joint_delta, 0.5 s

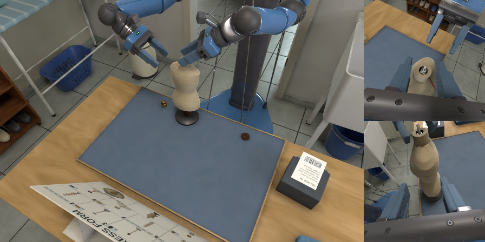R joints 16 24 77 59 -109 91, 563 -163 268, 0 84 -54, 100 0 -1, 57. L joints -14 16 99 42 -81 131, 569 -59 312, 28 -76 -59, -94 -34 0, 44. Torso joints 835. Base. Camera 1154 280 821, -53 -33 -78, -48 88 -5

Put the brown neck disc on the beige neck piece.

R500500499500500500500 L560481559529434489500 B500500500
